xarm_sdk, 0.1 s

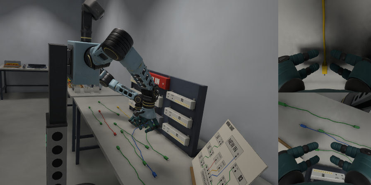R 286 -401 173, 2 2 -100, -30 96 1, 24, tips 19 -20 109, 19 20 109, -19 20 109, -19 -20 109. L 467 49 -7, 0 -3 -100, 100 -1 0, 24, tips 19 20 109, 19 -20 109, -19 -20 109, -19 20 109. Base. Camera -184 -1214 589, 44 87 -22, 90 -43 9
right.set_servo_cartesian([286.4, -400.6, 173.3, 179.4, 1.4, -162.8])
right.set_gripper_position(185)
right.move_thumb(18.6, -20.2, 109.4)
right.move_index(18.6, 20.3, 108.8)
right.move_middle(-18.6, 20.2, 108.9)
right.move_ring(-18.6, -20.0, 109.1)
left.set_servo_cartesian([466.9, 49.5, -6.6, -180.0, 1.7, 89.4])
left.set_gripper_position(179)
left.move_thumb(18.6, 19.8, 109.0)
left.move_index(18.6, -19.9, 108.8)
left.move_middle(-18.6, -19.9, 108.8)
left.move_ring(-18.6, 19.9, 108.8)
base.move(0.0, 0.0, 0.0)

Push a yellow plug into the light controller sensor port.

right.set_servo_cartesian([286.5, -400.7, 173.2, 179.4, 1.3, -162.8])
right.set_gripper_position(187)
right.move_thumb(18.6, -20.2, 109.5)
right.move_index(18.6, 20.9, 109.0)
right.move_middle(-18.6, 20.5, 108.8)
right.move_ring(-18.6, -19.9, 109.2)
left.set_servo_cartesian([467.1, 49.6, -8.6, -180.1, 1.7, 89.5])
left.set_gripper_position(182)
left.move_thumb(18.6, 20.2, 109.1)
left.move_index(18.6, -20.1, 109.0)
left.move_middle(-18.6, -20.1, 109.0)
left.move_ring(-18.6, 20.2, 109.0)
base.move(0.2, 0.0, 0.0)
